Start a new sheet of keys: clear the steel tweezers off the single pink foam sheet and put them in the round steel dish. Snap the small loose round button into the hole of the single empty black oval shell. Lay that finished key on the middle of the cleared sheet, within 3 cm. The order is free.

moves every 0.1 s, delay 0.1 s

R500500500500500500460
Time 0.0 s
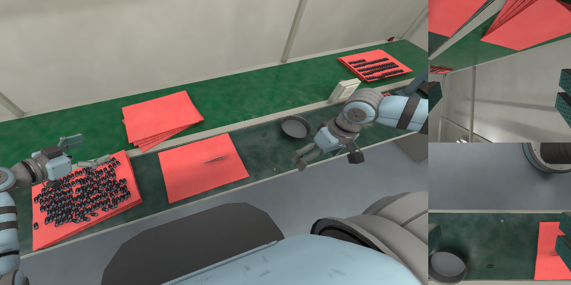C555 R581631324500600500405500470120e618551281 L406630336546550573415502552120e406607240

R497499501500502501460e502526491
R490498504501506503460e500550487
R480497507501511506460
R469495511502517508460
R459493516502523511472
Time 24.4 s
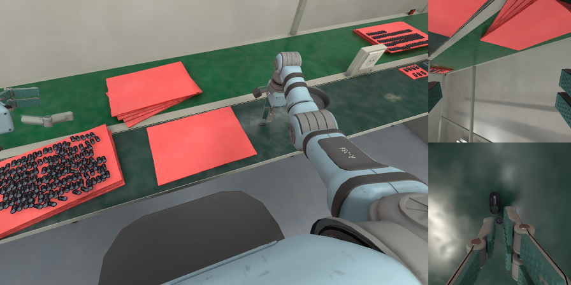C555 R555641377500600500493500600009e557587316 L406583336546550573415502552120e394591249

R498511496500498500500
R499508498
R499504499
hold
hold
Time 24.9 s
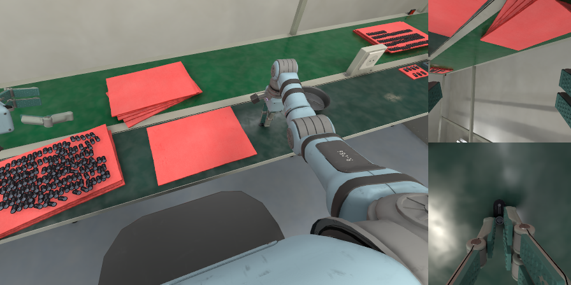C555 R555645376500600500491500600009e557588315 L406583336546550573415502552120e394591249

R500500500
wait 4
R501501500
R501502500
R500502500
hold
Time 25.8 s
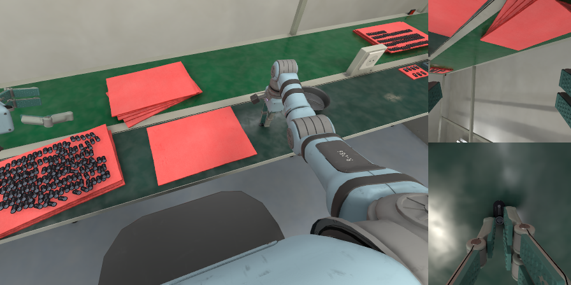C555 R555645376500600500491500600009e557588315 L406583336546550573415502552120e394591249

hold
R500501500
R500500500499500500510
R500500500500500500506
hold
R500500500500500500500
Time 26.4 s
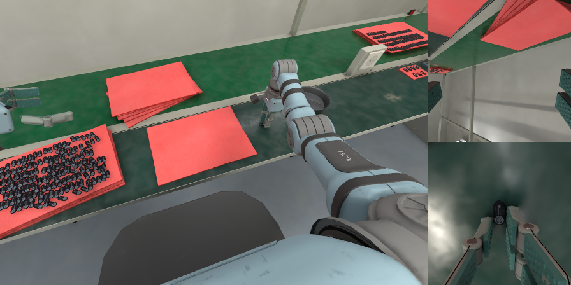C555 R555645376500600500491500600015e557588315 L406583336546550573415502552120e394591249

hold
R500497499
R500495499
hold
hold
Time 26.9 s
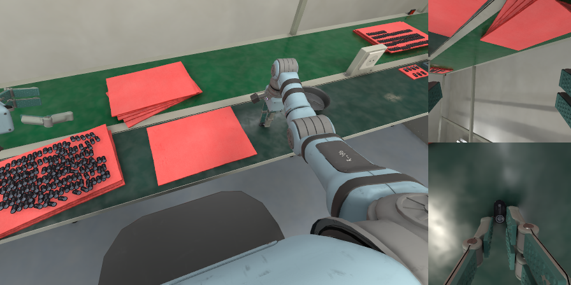C555 R555644376500600500491500600015e557588315 L406583336546550573415502552120e394591249

hold
R499501502500500500485
R497503504
R497504503
R499504501
R500504501
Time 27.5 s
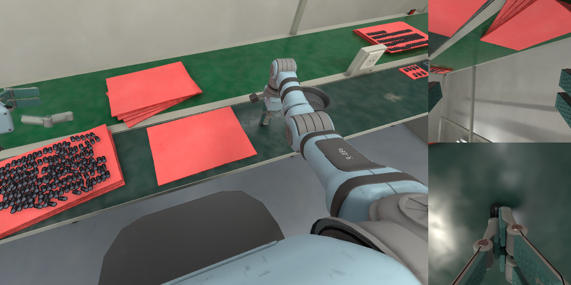C555 R554645376500600500491500600000e556587316 L406583336546550573415502552120e394591249

R501505500
R501507500
R501509500
hold
hold
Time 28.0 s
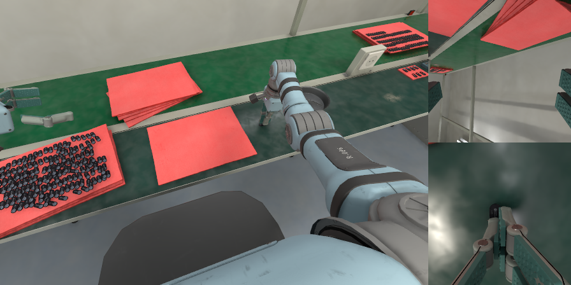C555 R554646378500600500491499600000e556586318 L406583336546550574415502552120e394591249

hold
R501510500
R501512500
R501513500
R501515500
hold
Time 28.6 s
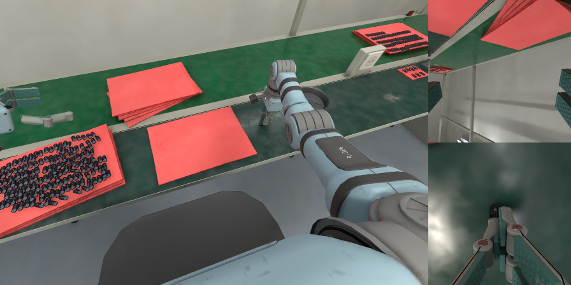C554 R554646378500600501491499600000e556585319 L406583336546549574415502552120e395591250

hold
R501512500
R501508500
R500502499
R500497498499500500519
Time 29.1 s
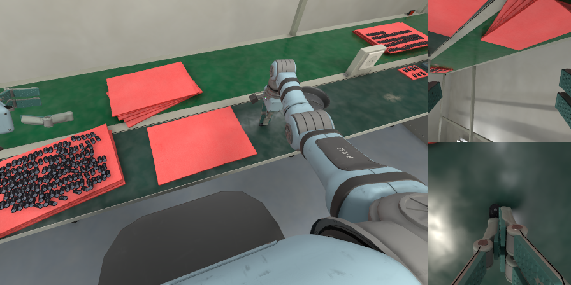C555 R554645377500600500491500600000e556587317 L406583336546550573415502552120e394591249

R500494497
R500492496
R499495497
hold
hold
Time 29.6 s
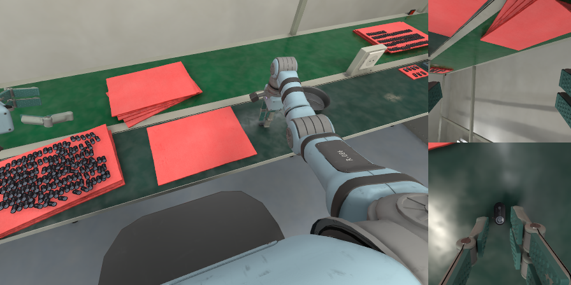C555 R554643376500600500491500600025e556588316 L406583336546550573415502552120e394591249

hold
hold
hold
R500502500
R500504500
R500506500
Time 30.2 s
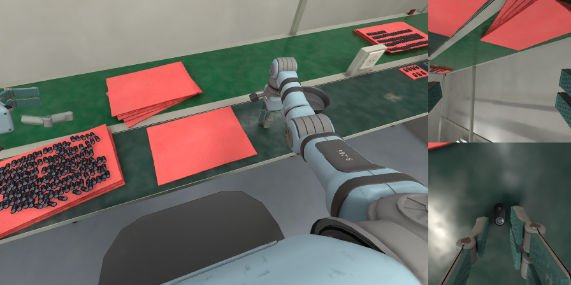C555 R554644376500600500491500600025e556588316 L406583336546550573415502552120e394591249

R501507500
R501505500
R500503500
hold
hold
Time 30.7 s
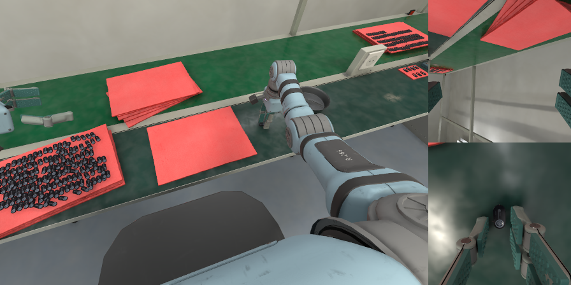C555 R554646376500600500491500600025e556588316 L406583336546550573415502552120e394591249

R500503500500500500484
hold
hold
hold
hold
R501502500500500500495
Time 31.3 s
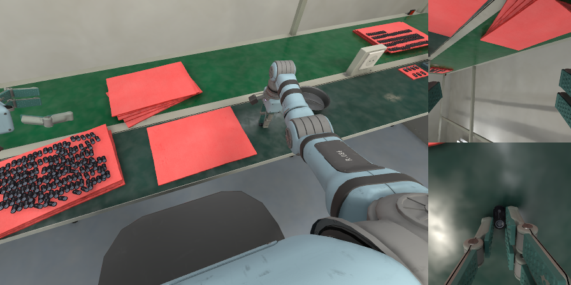C555 R554646376500600500491500600013e556588316 L406583336546550573415502552120e394591249

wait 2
R498499499500498500500
R494496498501494501500
R488492496502487502500
R481489494503480503500
R475490491504473503500
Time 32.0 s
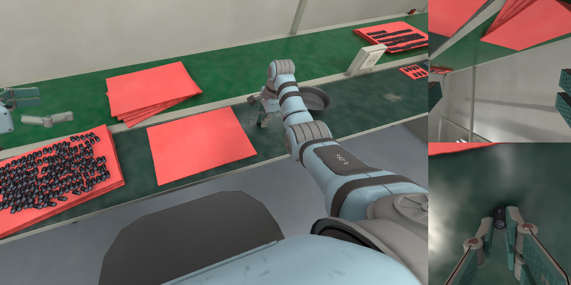C555 R548643374497600504472496596013e555593312 L406583336546550573415502553120e394591249

R470491490505468503500
R467492489506465503500
R467494489506464503500
R466495489507464503500
R466495489508465502500
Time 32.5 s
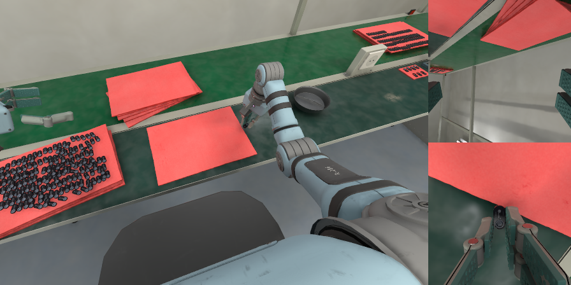C555 R533639369489599511426485565013e552599307 L406583336546550573415502553120e394591249

R466495489509465501500
R466496489510464501500
R467498489510465500500
R467499489511466500500
R466499489512466499500
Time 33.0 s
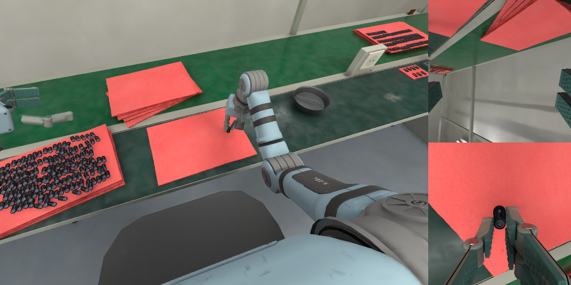C555 R515637363479596519402478502013e543606301 L406583336546550573415502552120e394591249

R467500489513466498500
R466500489514466498500
R467501489514468498500
R471501490513471498500
R475501492512475498500
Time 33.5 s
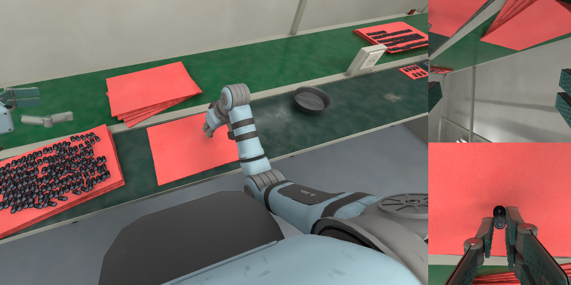C555 R495637357469591527423492437013e530610290 L406583336546550573415502552120e394591249

R482501494508482498500
R488501496506488499500
R494500498503494500500
hold
hold
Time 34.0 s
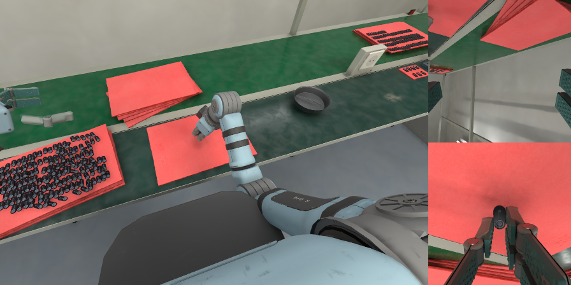C555 R489637356465589529437500423013e527611287 L406583336546550573415502552120e394591249

hold
R501504500
R501508500
R500510500
R500510499
R500507499
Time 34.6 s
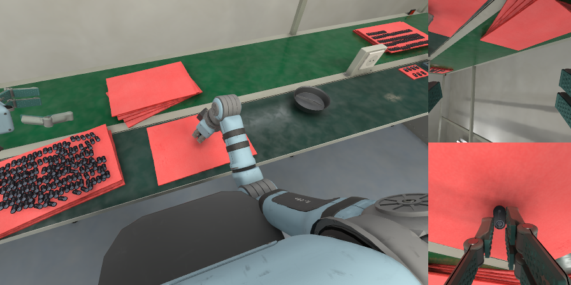C555 R490641356465589529436500423013e527612286 L406583336546550573415502552120e394591249

R500504500500500500512
R500502500
hold
hold
hold
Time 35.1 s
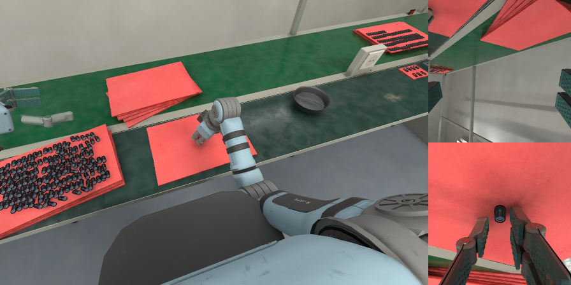C555 R490642356465589529437500423025e528612286 L406583336546550573415502552120e394591249

hold
R500498500
R500494500
R499486501
R498478501500500500525
R497474502
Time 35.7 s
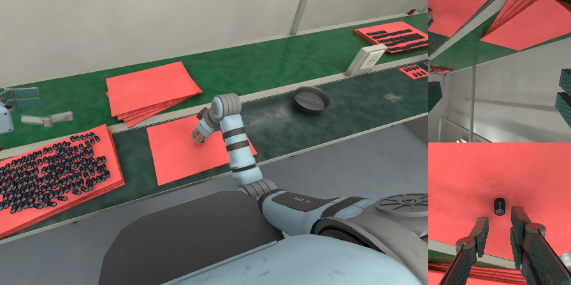C555 R489638356465589529436500423026e527611286 L406583336546550573415502552120e394591249

R497474503
R497479503
R498485503
R499492501
hold
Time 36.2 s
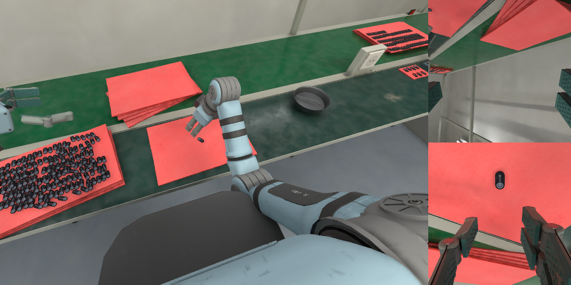C555 R488627357465589529436500423051e524607291 L406583336546550573415502552120e394591249

R500500500
hold
hold
hold
hold
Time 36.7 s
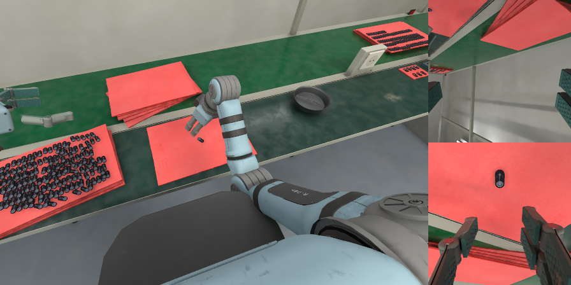C555 R488627357465589529436500423051e524607291 L406583336546550573415502552120e394591249

hold
hold
hold
hold
hold
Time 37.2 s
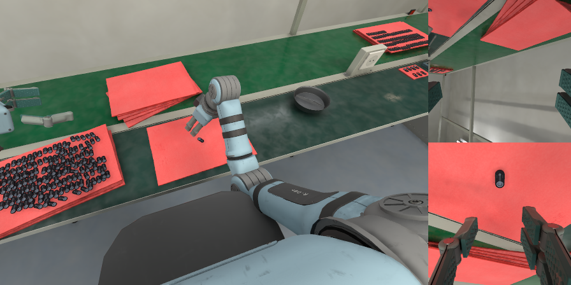C555 R488627357465589529436500423051e524607291 L406583336546550573415502552120e394591249

done
